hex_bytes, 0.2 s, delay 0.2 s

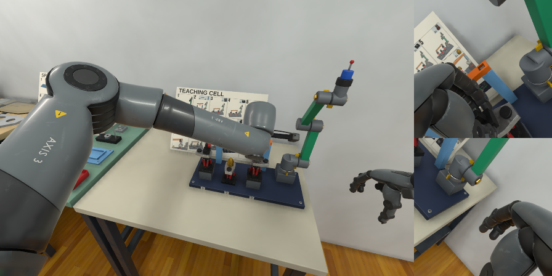R 435 419 327, 0 100 1, -1 -1 100, 78, tips 17 0 123, 28 94 125, 6 94 124, -13 40 66. L 175 399 505, 2 100 3, -29 4 -96, 17, tips 16 -26 124, 25 -60 124, 6 -59 124, -13 -42 57. Base. Head 17 33. Camera 552, 0 55 84, 100 0 0

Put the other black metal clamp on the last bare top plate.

8008008008008008002FE80080080080080080080080080080080080080380382D800800800F91800800800800800800800800800800800800800800800800800
